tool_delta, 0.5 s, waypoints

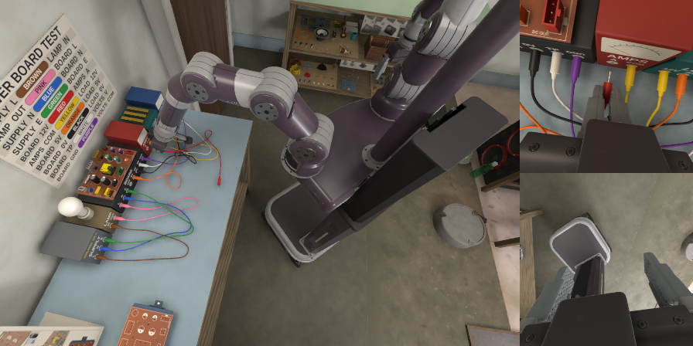R 528 646 764, 0 100 0, 97 0 24, 94. L -375 813 502, -48 87 8, 19 2 98, 11. Base. Camera 872, 3 90 44, 100 -4 0

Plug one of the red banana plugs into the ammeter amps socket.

R500501500 L501501510498501499489 B500500500
